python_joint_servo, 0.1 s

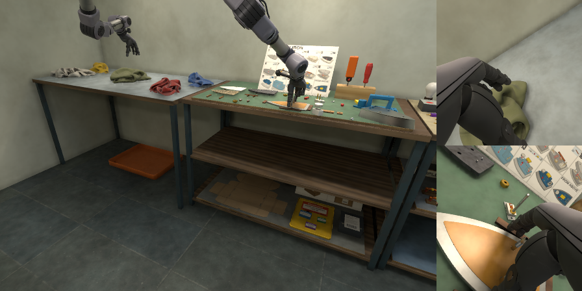R joints -7 47 56 84 -28 -39, 328 -661 815, 2 3 -100, 99 -17 1, 96, tips 15 -12 123, 26 105 125, 5 106 126, -11 40 65, -27 38 59. L joints 21 21 80 23 -65 -4, 592 425 985, 0 0 -100, -100 0 0, 96, tips 15 12 123, 26 -105 124, 5 -106 125, -16 -106 122, -40 -102 103. Torso joints 611. Base. Camera -929 -660 1141, 86 26 -43, 29 -96 1
right.servo_j([-0.130, 0.826, 0.973, 1.474, -0.490, -0.681])
right.gripper.move(0.096)
right.move_thumb(0.015, -0.012, 0.123)
right.move_index(0.026, 0.105, 0.125)
right.move_middle(0.005, 0.106, 0.126)
right.move_ring(-0.011, 0.040, 0.065)
right.move_little(-0.027, 0.038, 0.059)
left.servo_j([0.371, 0.370, 1.399, 0.393, -1.136, -0.068])
left.gripper.move(0.096)
left.move_thumb(0.015, 0.012, 0.123)
left.move_index(0.026, -0.105, 0.124)
left.move_middle(0.005, -0.106, 0.125)
left.move_ring(-0.016, -0.106, 0.122)
left.move_little(-0.040, -0.102, 0.103)
torso.move(0.611)
base.move(0.000, 0.000, 0.000)

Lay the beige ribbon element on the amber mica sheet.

right.servo_j([-0.132, 0.827, 0.976, 1.473, -0.490, -0.677])
right.move_index(0.026, 0.106, 0.124)
right.move_middle(0.005, 0.106, 0.125)
right.move_ring(-0.011, 0.041, 0.065)
right.move_little(-0.027, 0.037, 0.060)
